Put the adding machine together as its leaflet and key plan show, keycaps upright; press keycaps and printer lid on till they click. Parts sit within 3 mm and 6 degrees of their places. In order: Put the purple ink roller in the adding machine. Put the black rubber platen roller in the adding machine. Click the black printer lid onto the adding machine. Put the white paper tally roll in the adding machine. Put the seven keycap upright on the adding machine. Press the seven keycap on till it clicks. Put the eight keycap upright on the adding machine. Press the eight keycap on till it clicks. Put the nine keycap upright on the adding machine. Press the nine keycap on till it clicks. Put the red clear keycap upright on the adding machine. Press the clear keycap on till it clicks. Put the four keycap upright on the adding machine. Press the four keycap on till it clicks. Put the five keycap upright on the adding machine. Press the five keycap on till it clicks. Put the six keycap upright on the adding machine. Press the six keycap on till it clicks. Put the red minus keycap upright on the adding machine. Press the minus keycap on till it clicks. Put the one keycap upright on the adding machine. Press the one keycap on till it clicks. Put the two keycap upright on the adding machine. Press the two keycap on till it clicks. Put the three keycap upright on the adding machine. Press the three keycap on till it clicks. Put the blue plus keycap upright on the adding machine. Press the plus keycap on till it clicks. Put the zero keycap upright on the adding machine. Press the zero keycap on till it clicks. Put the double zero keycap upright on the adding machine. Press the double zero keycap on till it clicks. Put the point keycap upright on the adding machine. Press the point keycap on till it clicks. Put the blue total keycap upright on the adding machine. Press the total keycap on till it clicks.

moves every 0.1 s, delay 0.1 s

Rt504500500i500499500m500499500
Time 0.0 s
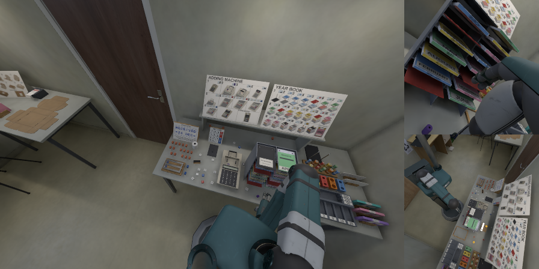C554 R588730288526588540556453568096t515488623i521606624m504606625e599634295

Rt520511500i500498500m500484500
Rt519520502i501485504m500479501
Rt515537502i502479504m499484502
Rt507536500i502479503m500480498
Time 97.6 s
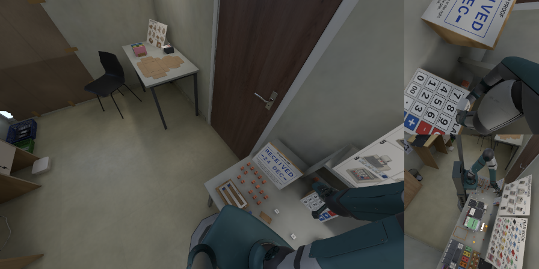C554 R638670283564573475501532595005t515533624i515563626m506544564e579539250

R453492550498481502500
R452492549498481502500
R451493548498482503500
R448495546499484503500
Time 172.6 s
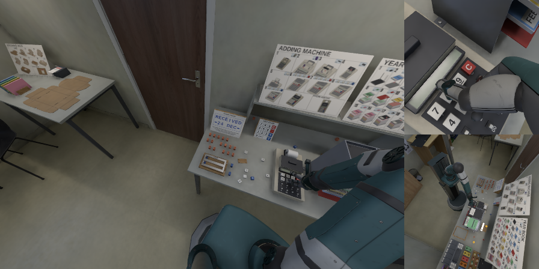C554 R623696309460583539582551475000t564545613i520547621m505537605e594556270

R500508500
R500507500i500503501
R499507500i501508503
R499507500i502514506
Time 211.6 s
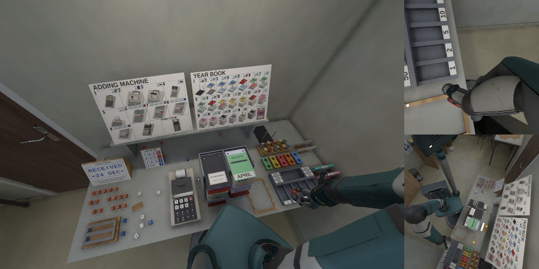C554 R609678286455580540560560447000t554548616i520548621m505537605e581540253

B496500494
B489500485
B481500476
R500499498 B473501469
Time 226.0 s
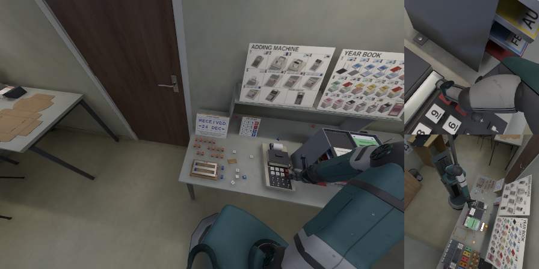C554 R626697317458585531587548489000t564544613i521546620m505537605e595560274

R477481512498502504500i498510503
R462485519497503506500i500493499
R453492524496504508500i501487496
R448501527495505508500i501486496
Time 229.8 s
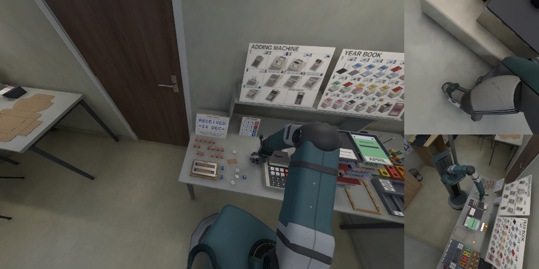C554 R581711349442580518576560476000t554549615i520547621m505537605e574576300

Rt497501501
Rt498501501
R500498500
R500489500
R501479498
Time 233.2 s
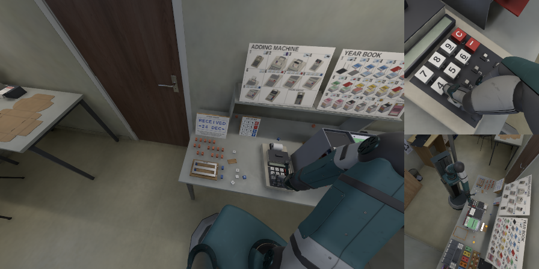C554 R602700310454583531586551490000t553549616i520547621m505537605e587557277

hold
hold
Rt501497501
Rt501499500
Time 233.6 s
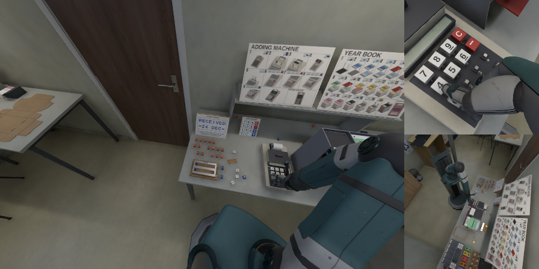C554 R602700310454583531586551490000t554548616i520547621m505537605e587557277

hold
Rt501499500
hold
hold
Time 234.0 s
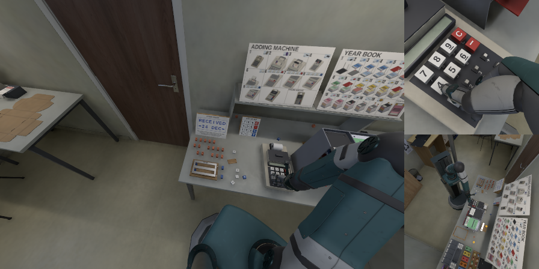C554 R602700310454583531586551490000t555547616i520547621m505537605e588557277

Rt512501495
hold
Rt511501494
R500498499t507501495
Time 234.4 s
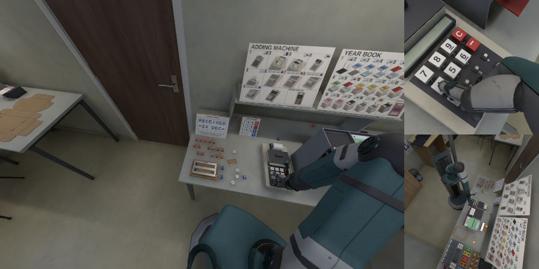C554 R602700310454583531586551490000t565547612i520547621m505537605e588557277

R500491500t503500498
R501483501t501500500
R503484507500499500500t499500501
R505490512
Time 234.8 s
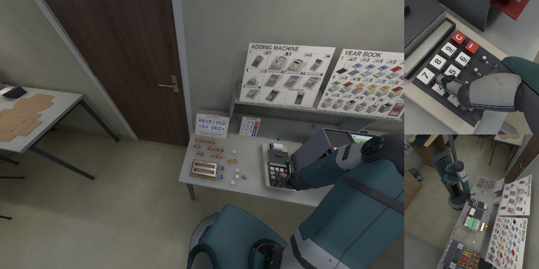C554 R602697310454583531586551490000t569548610i520547621m505537605e586554275

R504500511
R502506505
R500509501
R500508500
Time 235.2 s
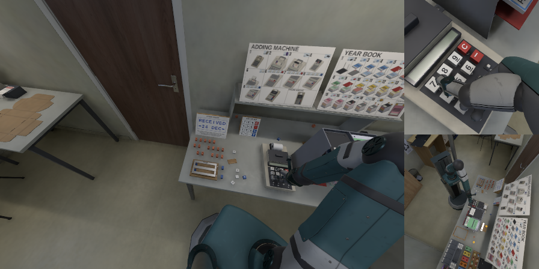C554 R604696313454583531586551491000t568548610i520547621m505537605e586555275

R500507500
R500507500
R499507500
R499507500
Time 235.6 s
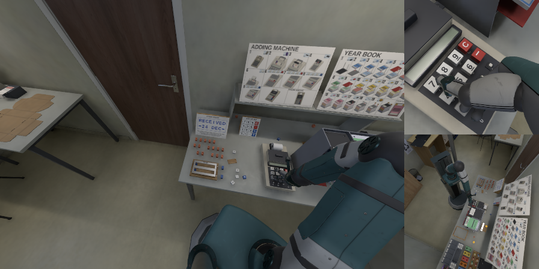C554 R604698314454583531586551491000t568548610i520542619m505537605e587556277

R498506500
hold
hold
R496492499499497500500
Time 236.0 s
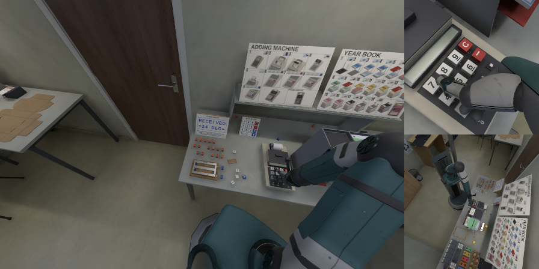C554 R604699314454583531586551491000t568548610i520540617m505537605e587557277

R494481500498492499500
R489474503497480497500
R483474505495469496500
R478478507494463495500
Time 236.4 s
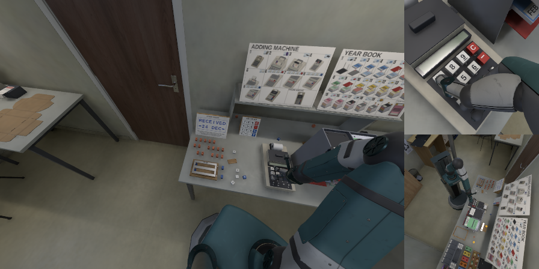C554 R600690314451586515587548511000t568548610i520547621m505537605e581550273

R476481509495462495500
R474485510495462495500
R472488511495461496500
R471491512494461496500
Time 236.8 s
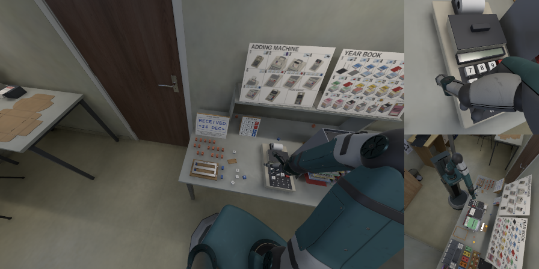C554 R590684316458589483572544553000t568548610i520547621m505537605e573546272

R470492513495462496500
R468493514495462497500
R467494513495462497500
R466495514496462497500
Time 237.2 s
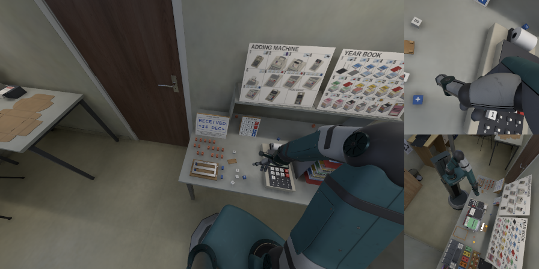C554 R580681320476589460542546578000t568548610i520547621m505537605e568546273

R465496514496461497500
R464496513497461497500
R464497513497462497500
R463497512497462497500
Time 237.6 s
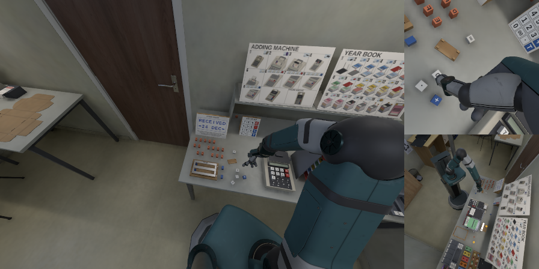C554 R566679326510587451491550586000t568548610i520547621m505537605e558546277

R462497512497462497500
R461498512498462497500
R461499511499462497500
R461500510499463497500
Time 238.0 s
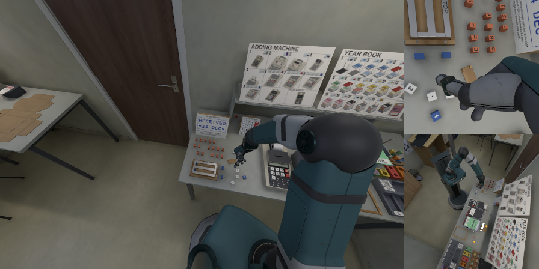C554 R554678331535584459454553571000t568548610i520547621m505537605e552548280

R463500509499465498500
R469500508499470498500
R476500505500477498500
R486500503500487499500
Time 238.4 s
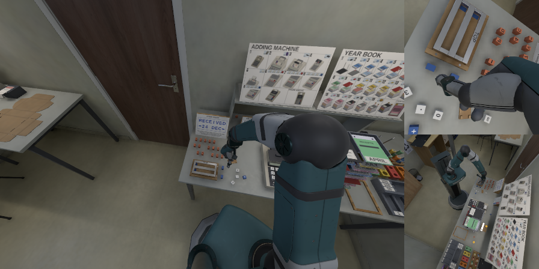C554 R540678336554582481427556539000t568548610i520547621m505537605e542550282

R494501500500495500500
R499501500
hold
hold
B506500506
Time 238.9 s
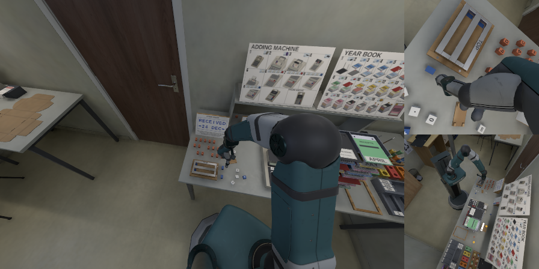C554 R538678336555582484426556536000t568548610i520547621m505537605e541550282

B516500516
R501500501 B528501529
B539501540
R500500500 B549502550
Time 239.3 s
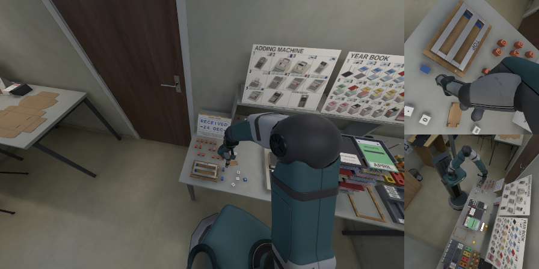C554 R538678336554582484426556536000t568548610i520547621m505537605e542550284

R499500500 B557503558
B563504565
B567504568
B570505570
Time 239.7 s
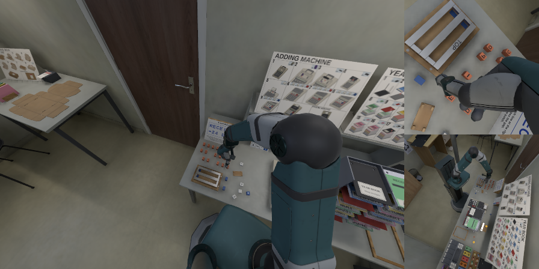C554 R538678336554582484426556536000t568548610i520547621m505537605e542550285

B570505570
B568504568
B563504562
B556503557
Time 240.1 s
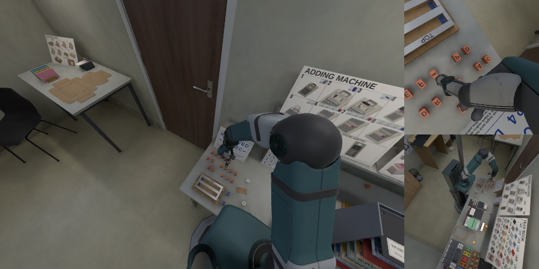C554 R538678336554582484426556536000t568548610i520547621m505537605e541550282

B548503549
B538502539
B527501527
R500500499 B516501514
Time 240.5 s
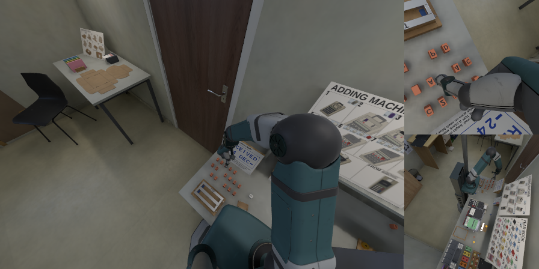C554 R538678336554582483426556536000t568548610i520547621m505537605e541550282

R501499499
hold
hold
hold
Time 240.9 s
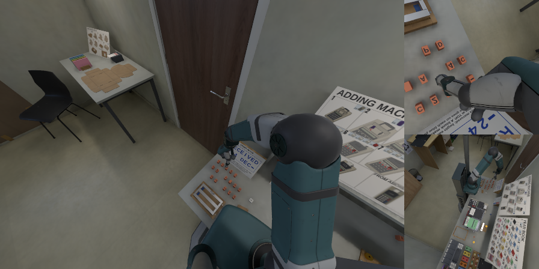C554 R538678336554582484426556536000t568548610i520547621m505537605e541550282

hold
hold
hold
R504494512499497500500 B500500500
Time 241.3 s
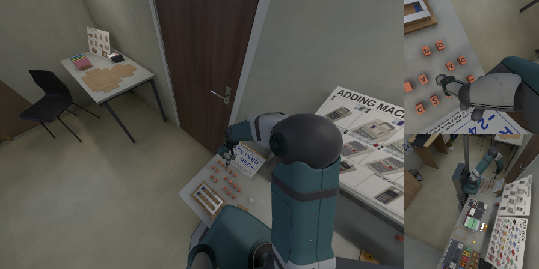C554 R538678336554582484426556536000t568548610i520547621m505537605e541550282

R509487526498493499500
R514480541498488499500
R516478550497485498500
R518485557496483499500
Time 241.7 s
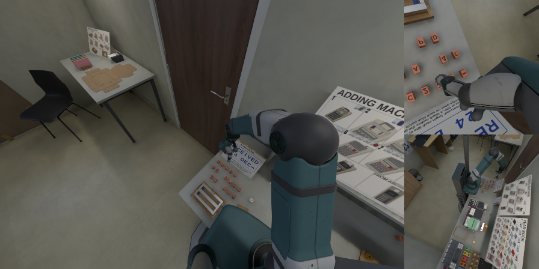C554 R543672348557581488423558525000t568548610i520547621m505537605e543554287

R518495560496482499500
R517503561496480499500
R516509559497479500500
R514519555498478500500
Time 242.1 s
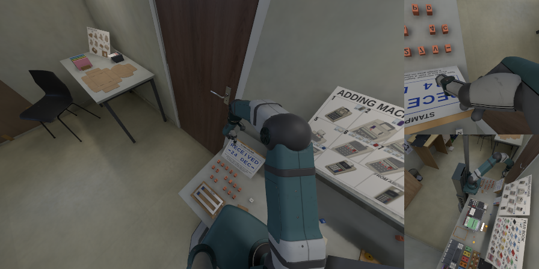C554 R550670373560580499420560500000t568548610i520547621m505537605e546572301

R513530549499478500500
R509542539501478501500
R507548529503480501500
R504543521503483500500
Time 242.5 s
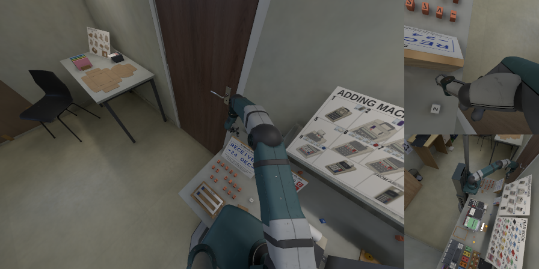C554 R555684392558580515424559474000t568548610i520547621m505537605e548598311

R503535516503487500500
R502524511502491500500
R502516507502494500500
R501507504
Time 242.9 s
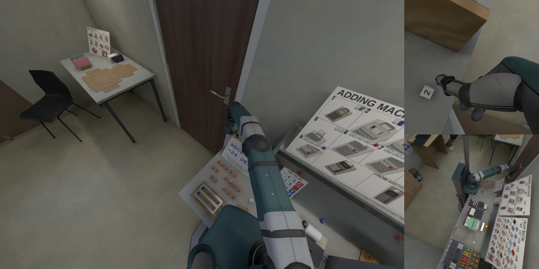C554 R556696398554580526428560464000t568548610i520547621m505537605e548610313

hold
hold
hold
Rt496496503
hold
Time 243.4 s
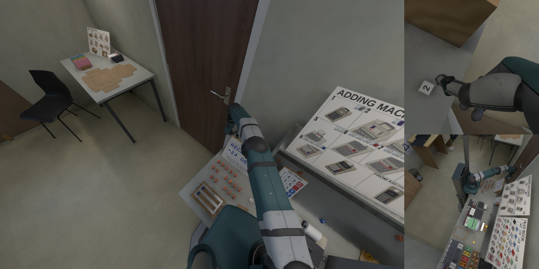C554 R556698399553580528429560463000t568548610i520547621m505537605e548612313

Rt496497502
hold
hold
hold
